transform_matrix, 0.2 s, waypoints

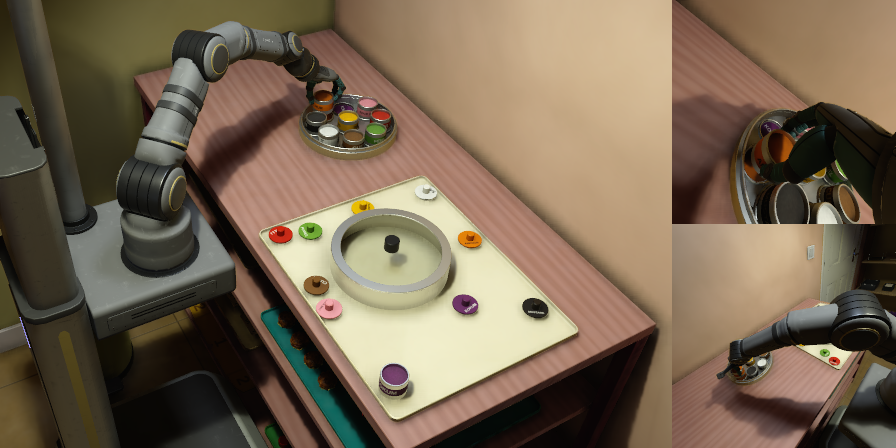R 593 308 59, 7 13 -99, 99 -11 5, 44, tips 13 10 104, 17 67 105, 4 68 105. Base. Camera -244 -1098 1141, 40 62 -67, 86 -50 5
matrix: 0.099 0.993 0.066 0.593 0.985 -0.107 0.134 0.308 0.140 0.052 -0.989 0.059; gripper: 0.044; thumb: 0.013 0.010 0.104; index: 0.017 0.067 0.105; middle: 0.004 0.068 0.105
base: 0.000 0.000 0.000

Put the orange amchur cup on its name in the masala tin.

matrix: 0.098 0.993 0.068 0.593 0.987 -0.106 0.122 0.308 0.128 0.055 -0.990 0.042; gripper: 0.028; thumb: 0.015 0.040 0.097; index: 0.017 0.049 0.102; middle: 0.004 0.056 0.103
